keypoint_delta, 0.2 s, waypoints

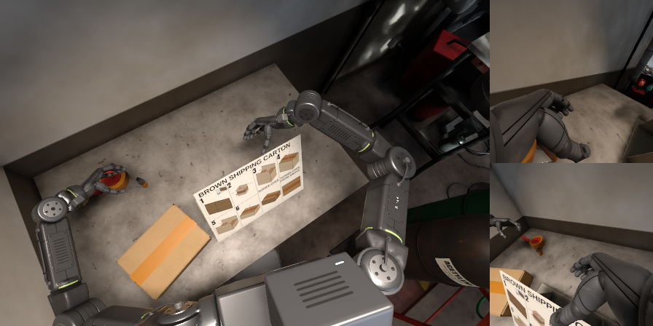R 94 734 336, -34 70 -63, -60 36 71, 71, tips 13 -3 105, 17 81 105, 3 80 105, -11 81 102, -23 79 90. L -320 814 229, 78 61 11, 16 -3 -99, 59, tips 13 -3 104, 18 -75 105, 3 -75 105, -10 -76 102, -23 -75 92. Base. Camera 1821, 8 94 34, 100 -8 0

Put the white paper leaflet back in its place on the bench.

done
